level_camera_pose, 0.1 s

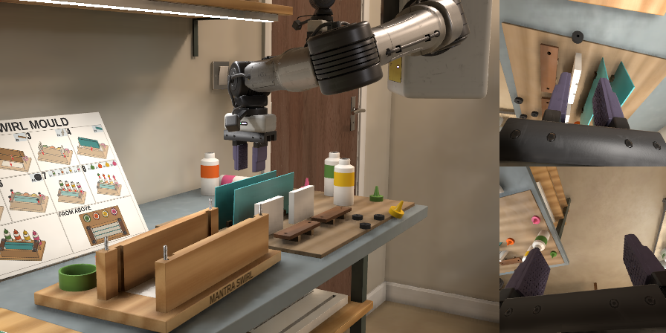R 222 -8 2097, 0 100 0, 56 0 83, 94. L 1 216 1345, -1 100 1, -86 -1 50, 31. Base. Camera 388, 0 16 99, 100 0 0
R556498774500600500556500583094 L500554586499600501414499550031 B500500500

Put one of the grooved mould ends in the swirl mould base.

L508553598500600501414499551031
